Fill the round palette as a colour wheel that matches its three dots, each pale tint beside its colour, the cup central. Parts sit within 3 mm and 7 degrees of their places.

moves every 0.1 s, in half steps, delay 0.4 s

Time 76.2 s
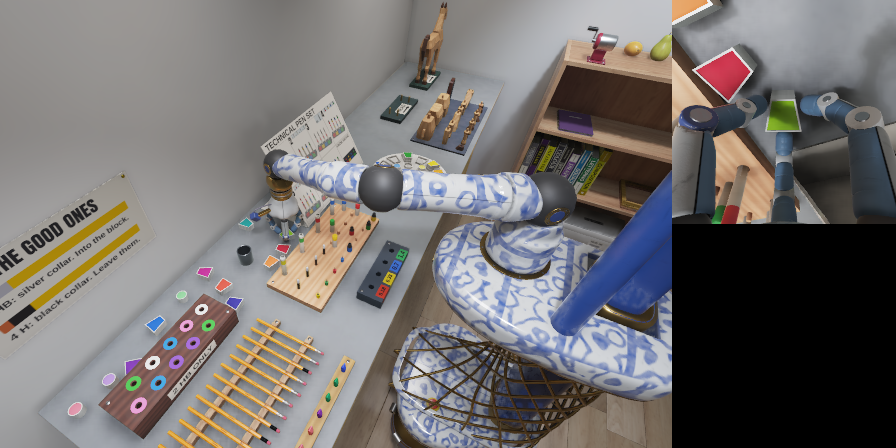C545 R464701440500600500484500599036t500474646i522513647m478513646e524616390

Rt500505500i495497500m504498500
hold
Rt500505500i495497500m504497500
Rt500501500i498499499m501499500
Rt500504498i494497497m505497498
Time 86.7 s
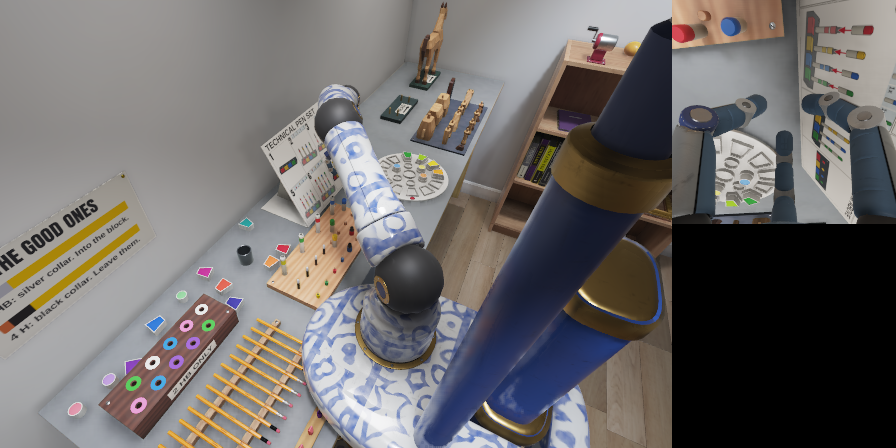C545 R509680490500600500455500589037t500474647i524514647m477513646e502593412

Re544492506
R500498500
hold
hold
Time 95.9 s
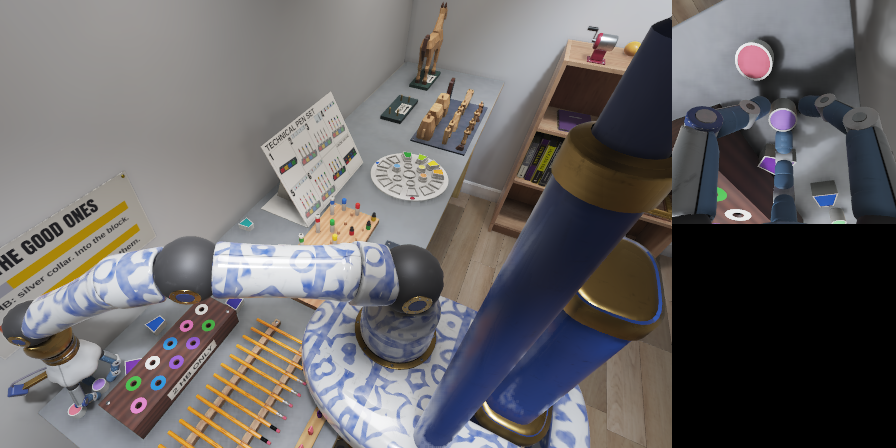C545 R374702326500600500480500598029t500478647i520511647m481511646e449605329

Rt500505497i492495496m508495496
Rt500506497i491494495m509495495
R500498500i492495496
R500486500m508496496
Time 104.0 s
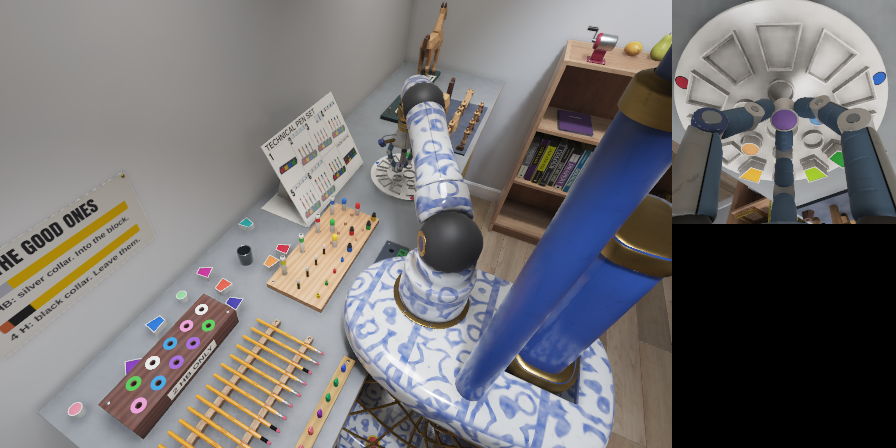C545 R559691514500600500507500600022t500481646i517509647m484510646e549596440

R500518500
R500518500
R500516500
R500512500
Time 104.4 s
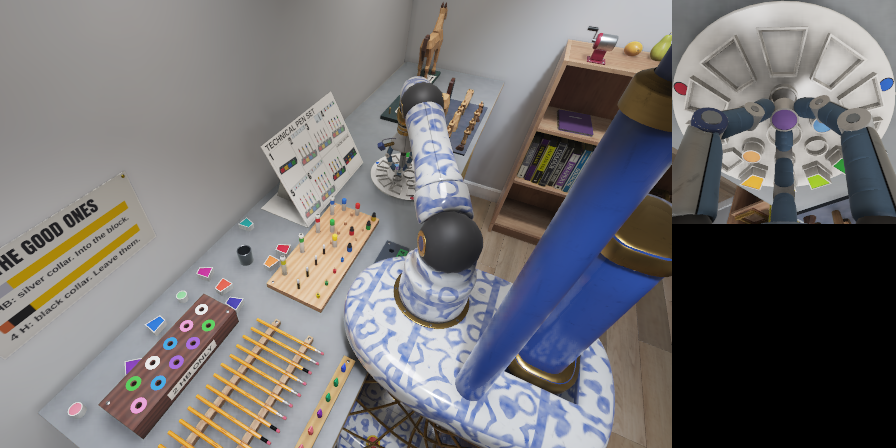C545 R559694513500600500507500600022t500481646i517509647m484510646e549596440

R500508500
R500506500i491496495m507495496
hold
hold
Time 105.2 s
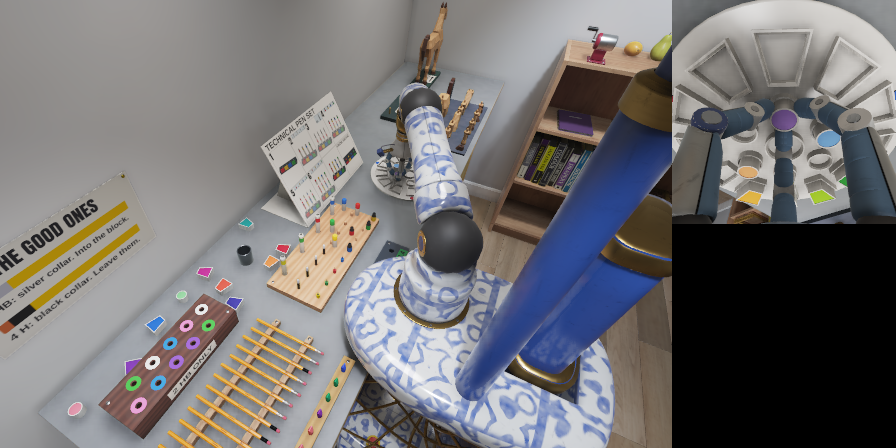C545 R559699513500600500507500600022t500481646i517509646m483509646e549600441

Rt500498500i501501500m498501500
Rt500498499i501501499m498501500
Rt500497499i502501499m497502500
Ri502501500m496502500
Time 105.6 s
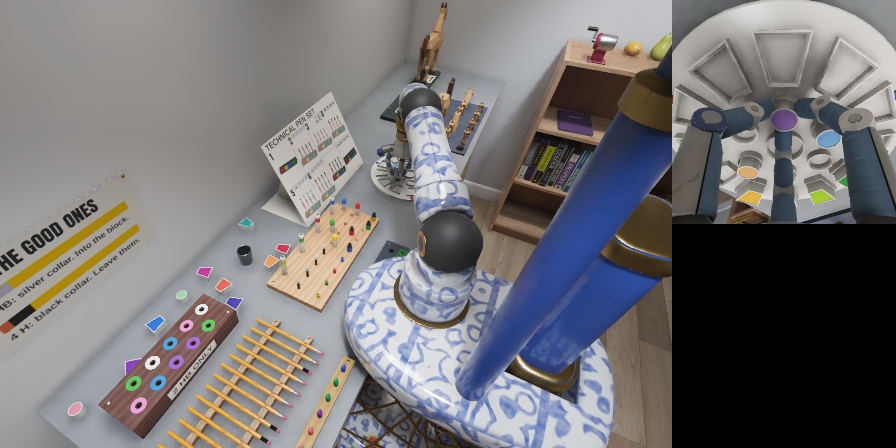C545 R559699513500600500507500600023t500481647i517510646m483509646e549600441

Rt500498500m498501500
R500490500t500498501i501501501m499501501
R500476498
R500458484i501501500
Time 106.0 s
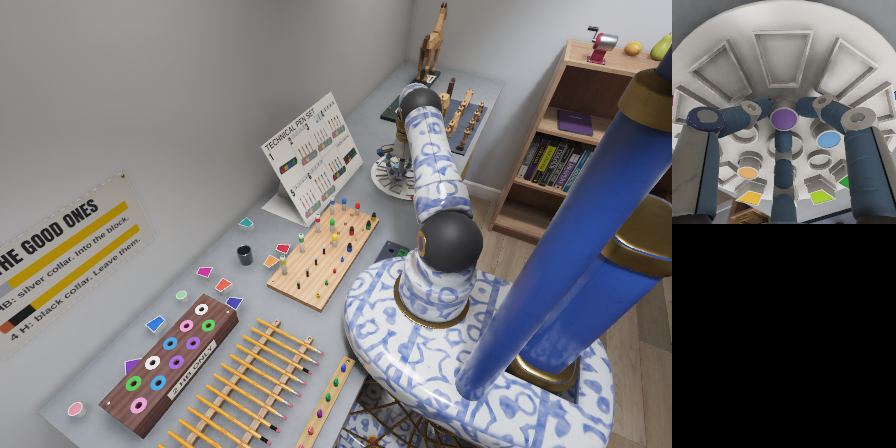C545 R559699513500600500507500600027t500478646i519511646m481510646e549600441

R498442456
R495434425
R496436396
R494444386
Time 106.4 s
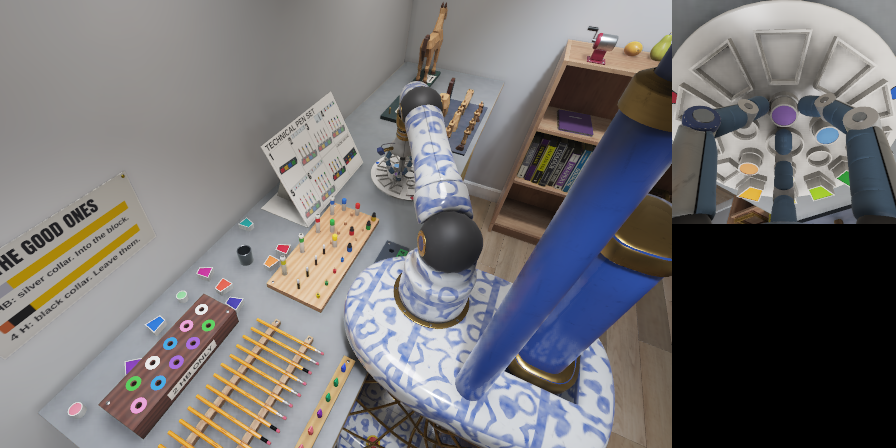C545 R559697513500600500507500600032t500476647i521512647m479512646e549598440

R494452386
R496466404
R498484432
R499490461
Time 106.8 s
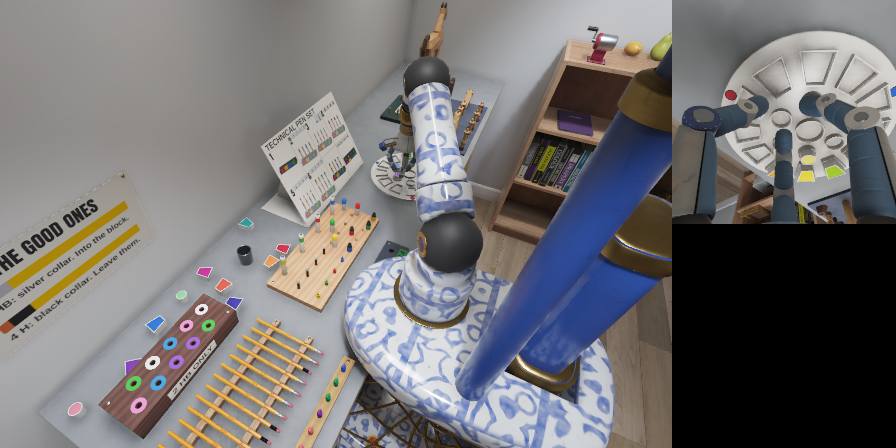C545 R558684498500600501507499600033t500475647i521512646m479512647e546576430

R499484485
R500482498
hold
R500498500
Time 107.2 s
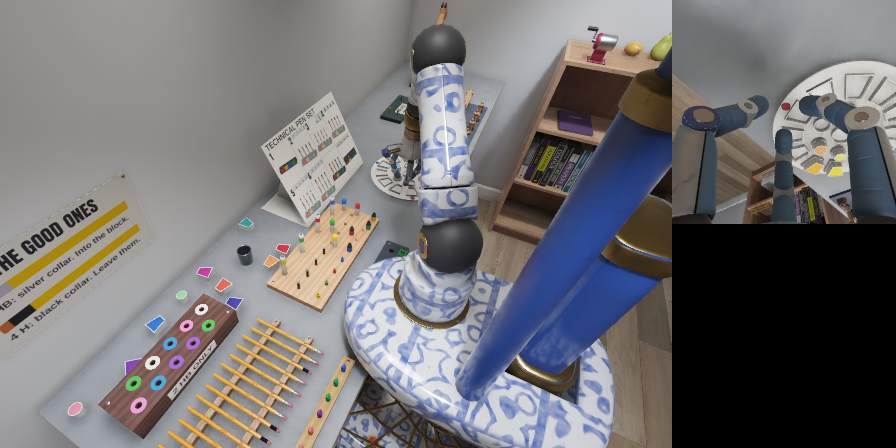C545 R558676477499600501507499600033t500475647i521512646m479512647e546560416

hold
hold
B501502503
B504506514
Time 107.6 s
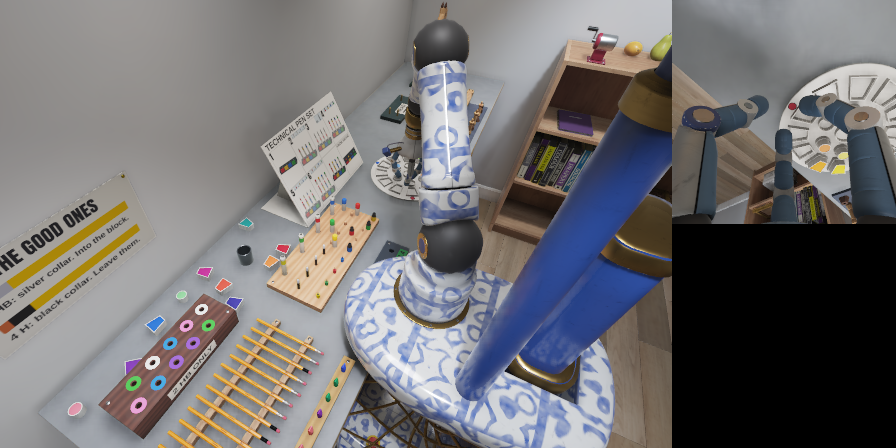C545 R558674475500600500507500600033t500475647i521512646m479512647e546558414

B509512529
B513518543
B516523554
B519527563
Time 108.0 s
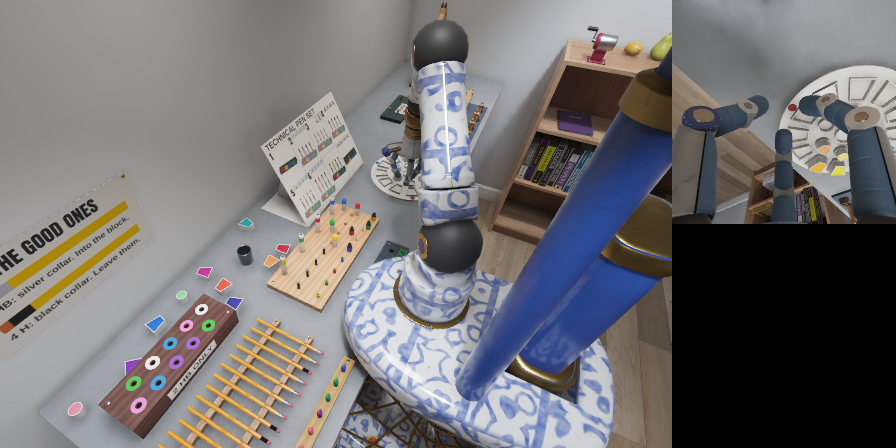C545 R556674475499600500507500600033t500475647i521512646m479512647e545558414

B521530569
B521530571
B520530570
B518528565
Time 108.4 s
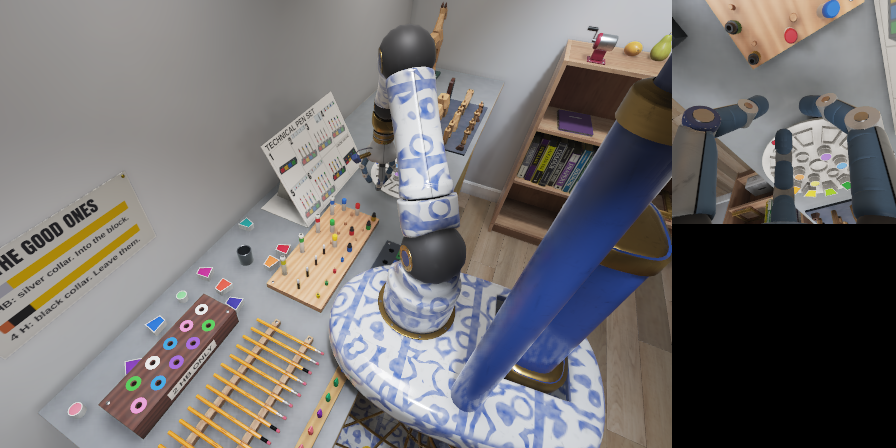C545 R530674467499600500492500600033t500475647i521512646m479512647e530558407

B517525557
B514519546
B510514533
B505508519
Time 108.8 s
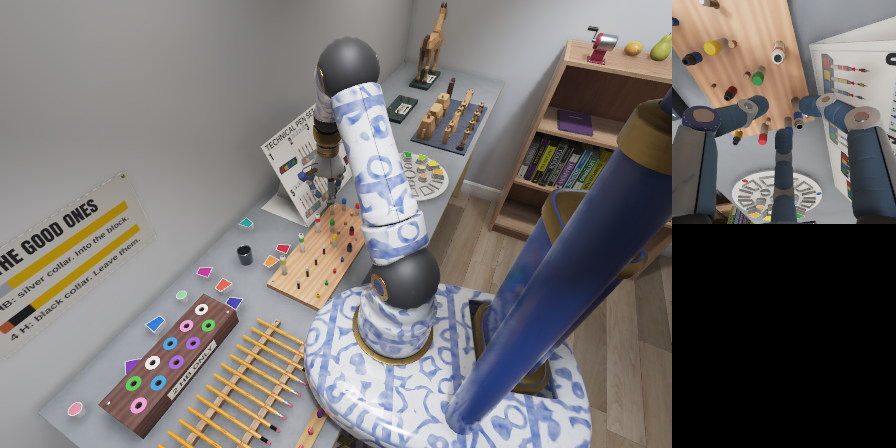C545 R492674449500600500471500596033t500475647i521512646m479512647e505558390

hold
hold
hold
hold
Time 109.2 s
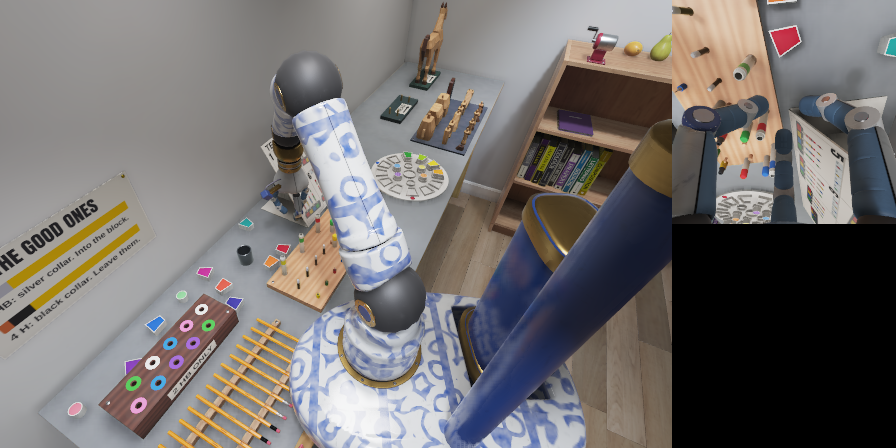C545 R472674434500600500459500591033t500475647i521512646m479512647e490558376

R500482498t500498500i502501500m498501500
R497466495t500496500i503502500m497502500
R472464469500494500500t500497500m497502500
R447476438500488500500
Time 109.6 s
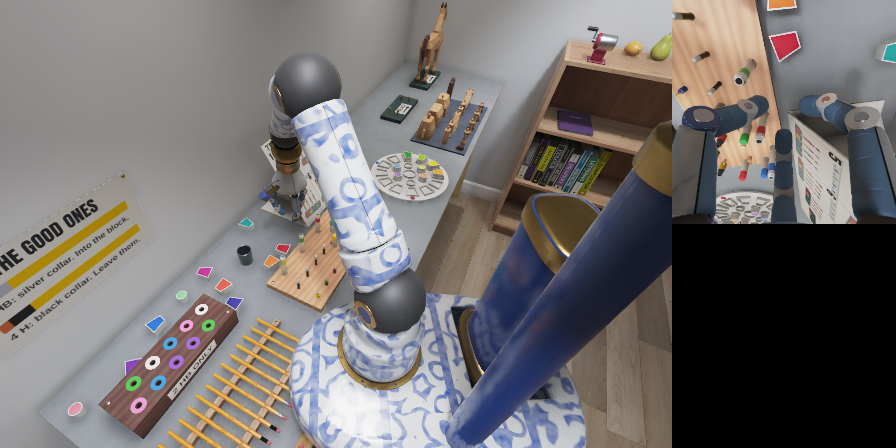C545 R471674434500600500459500591033t500475647i521512646m479512647e490558375

R427494417500478500500
R416512404500466500500
R411520399500456500500
R412520397500450500500
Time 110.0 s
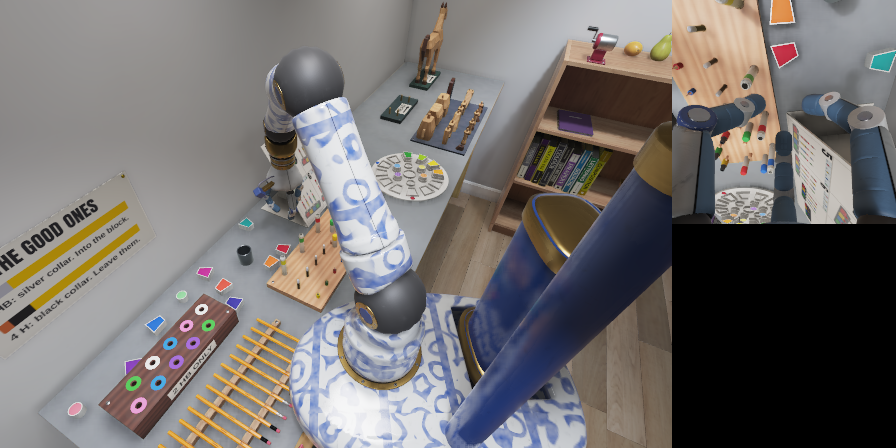C545 R467667429499600500456500590039t500472647i524514646m476514647e491555370

R412520397500446500500
R412522397498444500500
R412522397498444500500
R412522397500444502500
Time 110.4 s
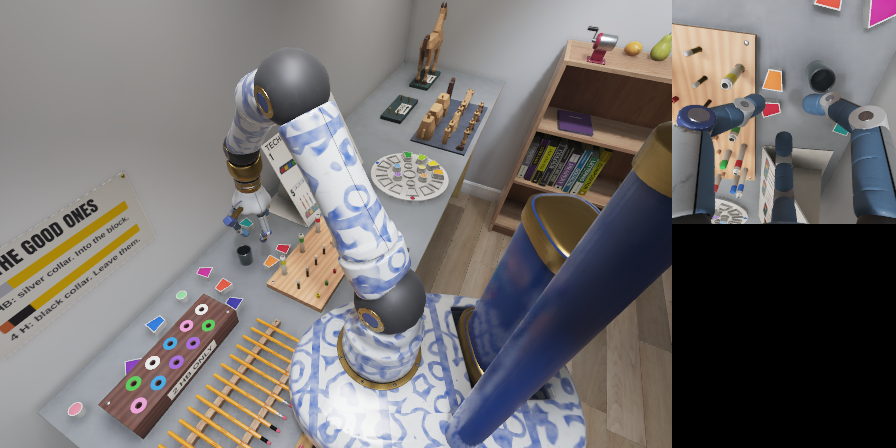C545 R449670408500600500433499575040t500472647i524514646m476514647e486552361

R412520397500444502500
R412520397500444502500
R413520399500444502500
R413520399500444500500
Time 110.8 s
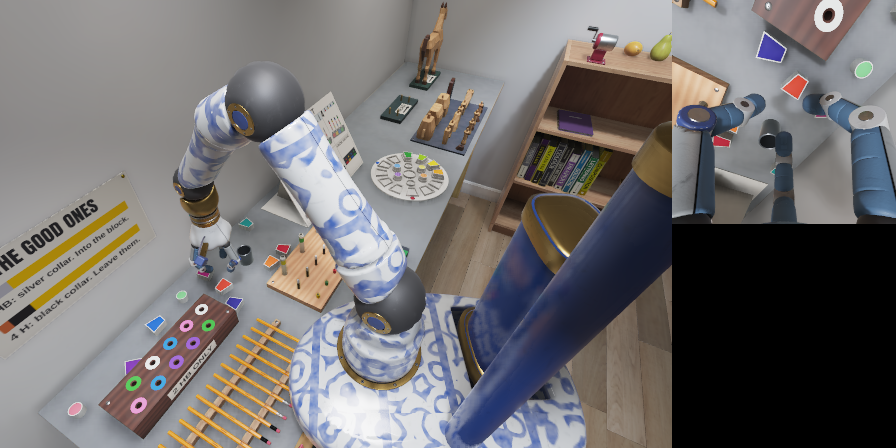C545 R430675385500600500409500540040t500472647i524514646m476514647e478554354

R412522397500444500500
R411522399500446502500
R416520404500452502500
R424522412500458502500
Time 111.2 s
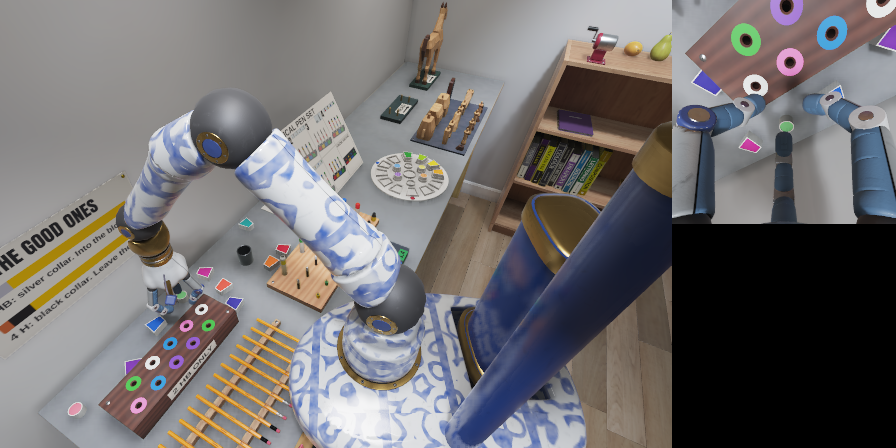C545 R410680363500600500400500498040t500472647i524514646m476514647e468559348

R438526426500470502500
R453532446500480502500
R472532469
R488526489
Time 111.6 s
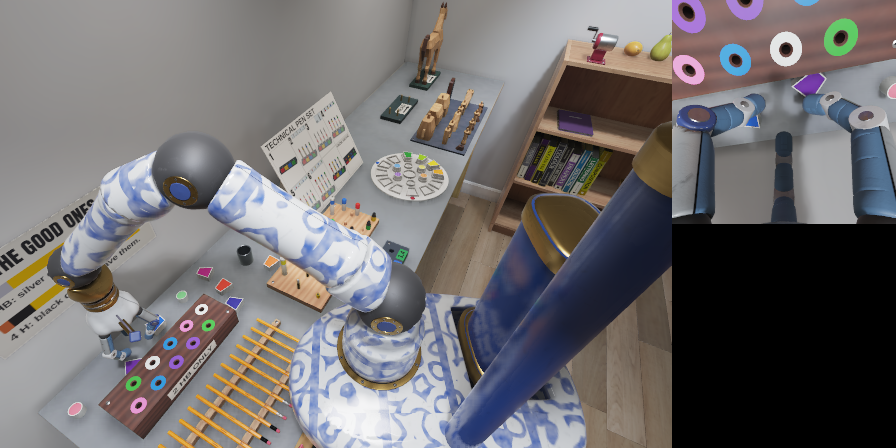C545 R392684341501600501408501460040t500472647i524514646m476514647e457570340

R497514497
hold
hold
hold
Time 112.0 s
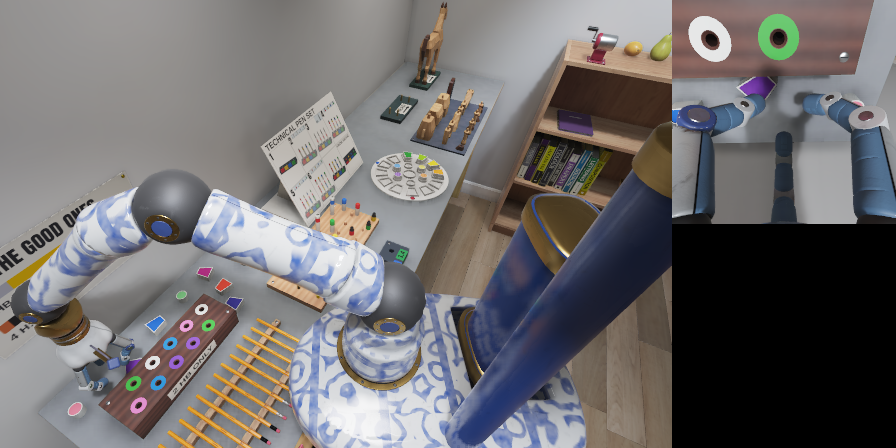C545 R383691331500600501414501448040t500472647i524514646m476514647e449580335

hold
R501508504
R501516506498500500500
R499522506
R500526502
